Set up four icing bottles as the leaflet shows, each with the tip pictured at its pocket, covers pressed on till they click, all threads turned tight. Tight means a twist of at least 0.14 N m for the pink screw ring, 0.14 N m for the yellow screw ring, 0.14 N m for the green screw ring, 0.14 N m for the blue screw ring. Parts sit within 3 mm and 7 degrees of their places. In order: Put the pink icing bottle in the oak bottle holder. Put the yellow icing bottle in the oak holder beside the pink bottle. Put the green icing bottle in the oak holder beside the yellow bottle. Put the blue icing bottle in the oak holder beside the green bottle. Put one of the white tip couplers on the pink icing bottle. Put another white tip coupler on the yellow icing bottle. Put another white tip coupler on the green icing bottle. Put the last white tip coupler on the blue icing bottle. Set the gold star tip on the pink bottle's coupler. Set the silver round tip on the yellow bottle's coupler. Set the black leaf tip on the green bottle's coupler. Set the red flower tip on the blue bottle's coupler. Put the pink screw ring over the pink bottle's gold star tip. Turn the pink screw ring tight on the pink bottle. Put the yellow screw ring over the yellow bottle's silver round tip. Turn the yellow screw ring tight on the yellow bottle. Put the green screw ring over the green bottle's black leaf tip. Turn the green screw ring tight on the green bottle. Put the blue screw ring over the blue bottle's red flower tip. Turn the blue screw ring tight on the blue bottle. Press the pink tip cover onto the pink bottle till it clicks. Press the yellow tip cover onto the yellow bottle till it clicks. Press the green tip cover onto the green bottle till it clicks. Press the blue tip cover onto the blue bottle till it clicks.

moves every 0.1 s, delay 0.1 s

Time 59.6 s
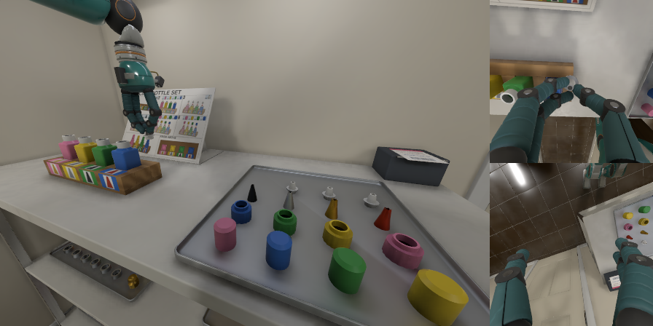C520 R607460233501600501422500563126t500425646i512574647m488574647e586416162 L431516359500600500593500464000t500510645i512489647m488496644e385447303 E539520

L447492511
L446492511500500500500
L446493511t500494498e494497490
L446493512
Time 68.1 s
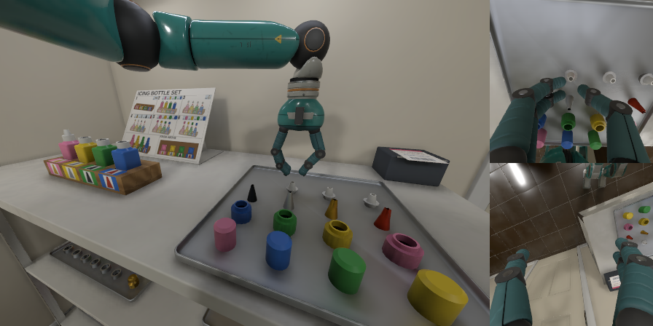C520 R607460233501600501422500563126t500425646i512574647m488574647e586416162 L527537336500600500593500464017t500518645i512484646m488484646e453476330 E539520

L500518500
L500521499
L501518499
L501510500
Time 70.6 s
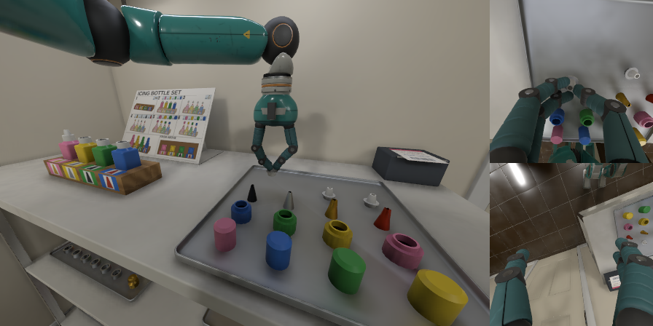C520 R607460233501600501422500563126t500425646i512574647m488574647e586416162 L512533339500600501593500464000t500510645i512490647m488497645e437473331 E539520

L449487510
L448488510
L448489510
L448489510
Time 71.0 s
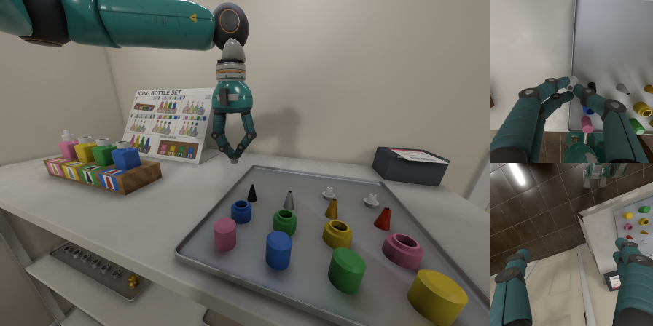C520 R607460233501600501422500563126t500425646i512574647m488574647e586416162 L489527343500600501593500464000t500510645i512490647m488497645e416466327 E539520

L449488511
L449488511
L449489510
L448488510
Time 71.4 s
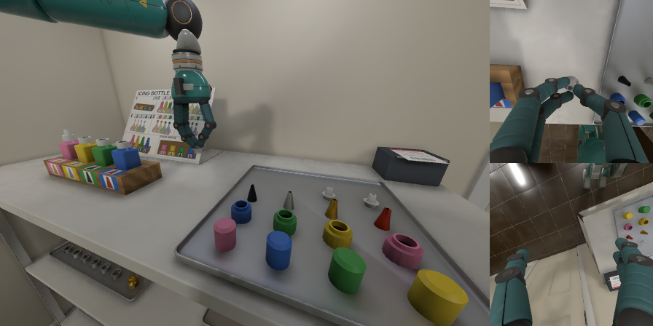C520 R607460233501600501422500563126t500425646i512574647m488574647e586416162 L467522348500600500593500464000t500510645i512490647m488497645e398458317 E539520

L448488510
L448488510
L449489511
L449489511
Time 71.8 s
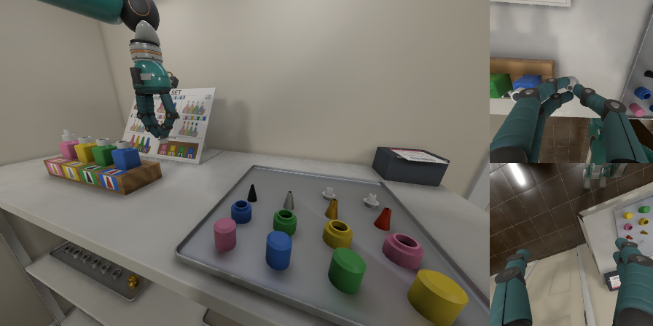C520 R607460233501600501422500563126t500425646i512574647m488574647e586416162 L444517352500600500593500464000t500510645i512490647m488497645e387448305 E539520

L449488510
L448488510e489489479
L448488510e491493483
L449489511
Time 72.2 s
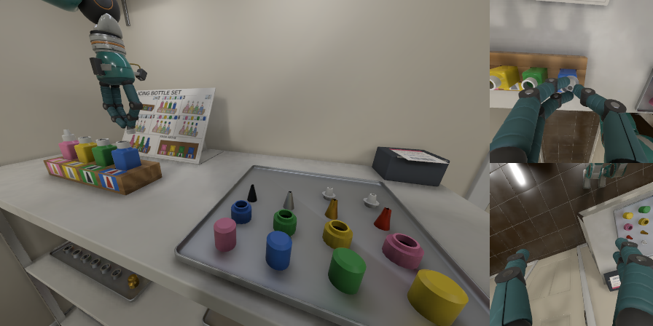C520 R607460233501600501422500563126t500425646i512574647m488574647e586416162 L421512357500600500594500465000t500510645i512490647m488497645e381441294 E539520

L449490511
L448492510
L449495510
L455502509
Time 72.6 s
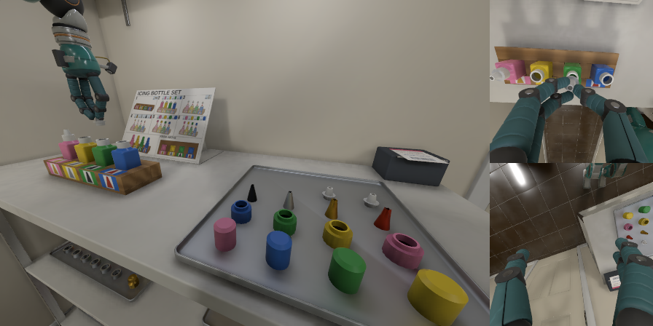C520 R607460233501600501422500563126t500425646i512574647m488574647e586416162 L398508362500600500594500465000t500510645i512490647m488497645e379439290 E539520

L465509508t500496499i500509496
L479511505
L491510502
L498507500
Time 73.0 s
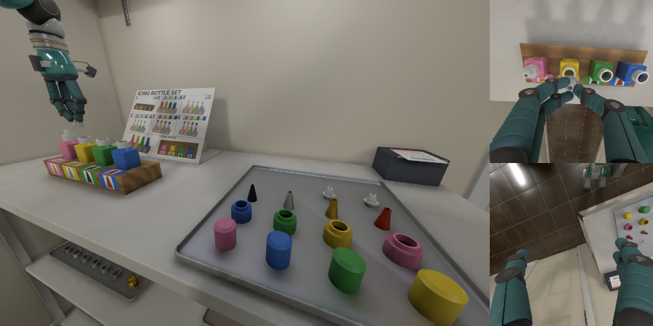C520 R607460233501600501422500563126t500425646i512574647m488574647e586416162 L383510365500600500593500464000t500511645i512490647m488497645e379440291 E539520

L500504500
hold
hold
hold
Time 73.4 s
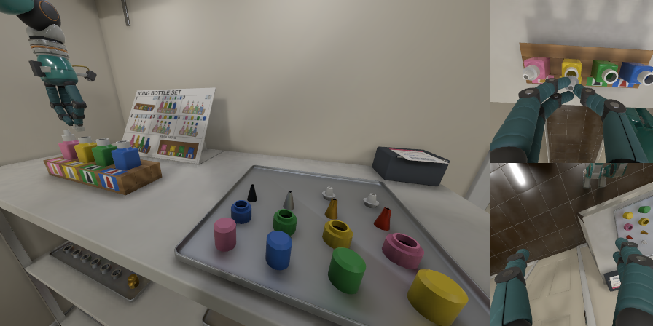C520 R607460233501600501422500563126t500425646i512574647m488574647e586416162 L382512365500600500593500465001t500511645i512490647m488497645e379440291 E539520

L500500500
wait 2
L502505501
L503510502499500501500
L502510502
L501507501500500501500
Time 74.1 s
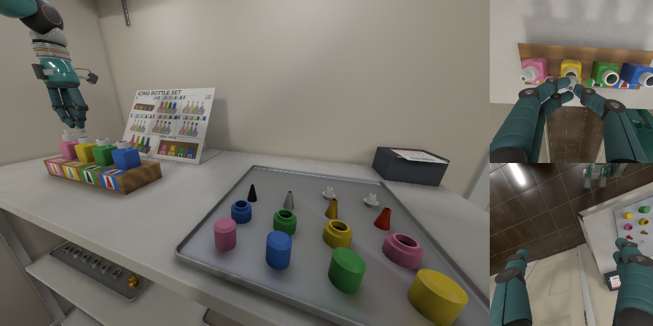C520 R607460233501600501422500563126t500425646i512574647m488574647e586416162 L383514365499600499593501464001t500511645i512490647m488497645e380441292 E539520

L500503500
hold
hold
hold
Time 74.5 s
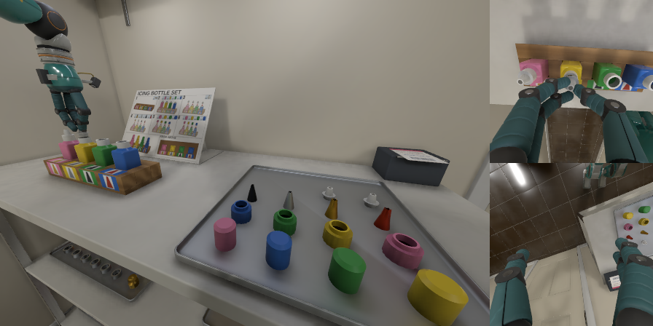C520 R607460233501600501422500563126t500425646i512574647m488574647e586416162 L383516365498600499593502465001t500511645i512490647m488497645e380441293 E539520

L500503500
L500506500
L500507500
L500506500
L500505500
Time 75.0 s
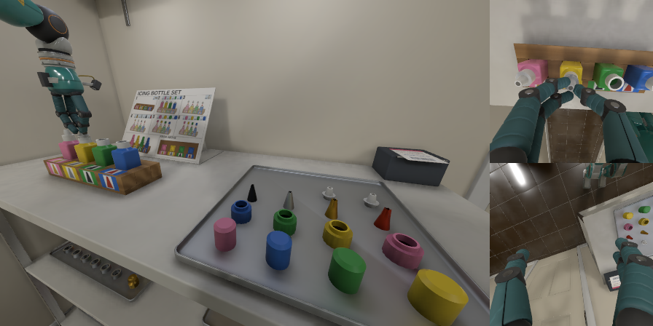C520 R607460233501600501422500563126t500425646i512574647m488574647e586416162 L383518365498600499593502464001t500511645i512490647m488497645e380442293 E539520

L500503500
L500502500
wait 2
L500501500t500497499i500504499
Lt500500501i500500501
Lt500502500i500498500m500498500
L500501500t500503500i500497500m500497500
